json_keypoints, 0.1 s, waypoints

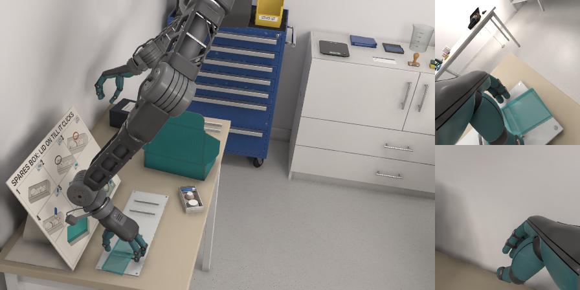R 315 -144 189, 30 23 -93, 91 -37 21, 26, tips 15 27 125, 21 67 125, 4 67 125, -13 68 121. L 291 473 27, -3 -14 -99, 89 -45 3, 72, tips 15 -3 124, 23 -90 125, 6 -90 125, -10 -40 66. Base. Camera 333 1517 1017, -22 -83 -52, -97 21 9
{"right": {"points": [278.7, -171.0, 299.9, 294.3, -135.3, 184.1, 335.7, -152.1, 193.5], "thumb": [15.3, 26.7, 124.7], "index": [20.9, 67.2, 125.5], "middle": [3.7, 67.5, 125.4], "ring": [-12.5, 67.7, 121.5]}, "left": {"points": [294.7, 489.3, 145.5, 331.8, 452.4, 28.2, 249.6, 493.8, 25.3], "thumb": [15.3, -3.2, 124.1], "index": [23.3, -90.4, 125.0], "middle": [5.8, -90.3, 125.3], "ring": [-9.8, -40.3, 65.9]}, "base": [0.0, 0.0, 0.000]}

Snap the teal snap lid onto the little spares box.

{"right": {"points": [278.8, -170.2, 299.8, 294.3, -134.3, 184.1, 335.9, -151.2, 193.5], "thumb": [15.2, 26.7, 124.7], "index": [21.6, 67.8, 125.5], "middle": [4.2, 67.4, 125.5], "ring": [-12.5, 68.1, 121.5]}, "left": {"points": [293.8, 490.1, 133.9, 332.1, 452.9, 16.8, 249.1, 494.8, 13.3], "thumb": [15.3, -3.0, 123.9], "index": [23.3, -90.5, 125.0], "middle": [5.9, -90.8, 125.4]}}
